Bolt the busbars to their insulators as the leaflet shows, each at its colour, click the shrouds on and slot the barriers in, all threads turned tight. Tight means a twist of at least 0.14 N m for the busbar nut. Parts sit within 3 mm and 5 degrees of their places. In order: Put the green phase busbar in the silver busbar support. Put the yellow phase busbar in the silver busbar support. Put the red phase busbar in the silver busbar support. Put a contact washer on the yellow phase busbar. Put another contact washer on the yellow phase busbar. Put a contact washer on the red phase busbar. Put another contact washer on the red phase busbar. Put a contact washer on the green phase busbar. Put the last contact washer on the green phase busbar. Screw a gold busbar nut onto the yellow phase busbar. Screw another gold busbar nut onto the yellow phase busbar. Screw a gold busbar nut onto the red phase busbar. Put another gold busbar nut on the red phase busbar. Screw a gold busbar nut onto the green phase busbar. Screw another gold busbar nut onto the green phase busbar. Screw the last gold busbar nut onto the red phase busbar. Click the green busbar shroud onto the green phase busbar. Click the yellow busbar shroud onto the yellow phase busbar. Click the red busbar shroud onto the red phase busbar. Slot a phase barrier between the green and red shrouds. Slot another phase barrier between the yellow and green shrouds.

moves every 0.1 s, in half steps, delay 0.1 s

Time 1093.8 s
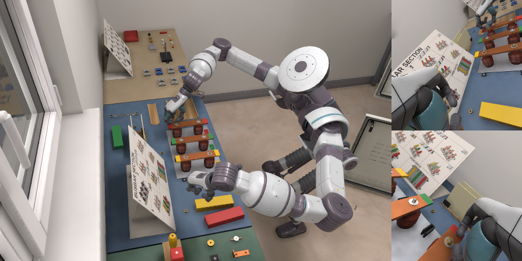C541 R477789596494600496416492447007t524539634i526578635m509554593e544745722 L510772462500600500579500438006t524461633i526423636m509446592e632759433

R542500475e499492497
R541500503e512492515
R509500536
R477500544
R458502525
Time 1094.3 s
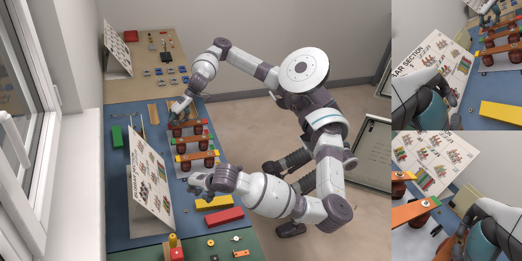C541 R483789596493600496416492447008t525539634i526580636m509554593e544744722 L510772461500600500579500438006t524461633i526423636m509446592e632759433

R461502493t499500500
R491500461e479490467
R524500454e483486471
R543498477t503501500
R541500503t507504499
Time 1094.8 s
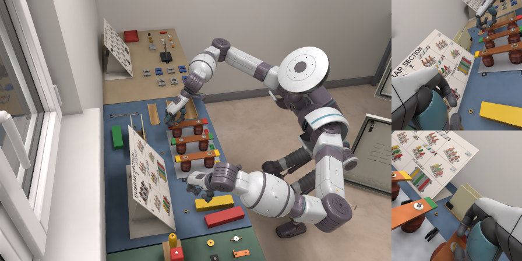C541 R480789592494600496416492447010t520536634i526578635m509554593e543744719 L510772462500600500578500438006t524461633i526423636m509446592e631759434

R508500533
R477502544t500501500
R458502525t499500500e503504506
R462502491e488492480
R492500462
